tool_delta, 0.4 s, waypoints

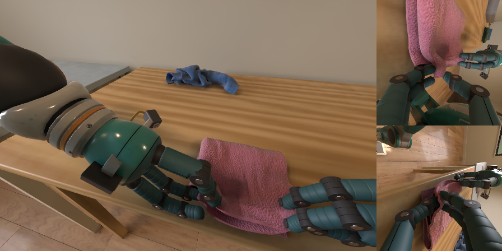R 135 185 55, -79 58 22, -56 -82 13, 0, tips 0 -9 147, 12 7 148, -12 8 148. L 20 185 75, 79 57 -21, 56 -82 -14, 12, tips 0 15 145, 12 -15 146, -12 -15 146. Base. Head 14 39. Camera 231, 0 63 78, 100 0 0

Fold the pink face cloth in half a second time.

Rt500513494i500490496m500490495 L500495500500500500488t500492500i500507500m500506500 B500500500 E500500
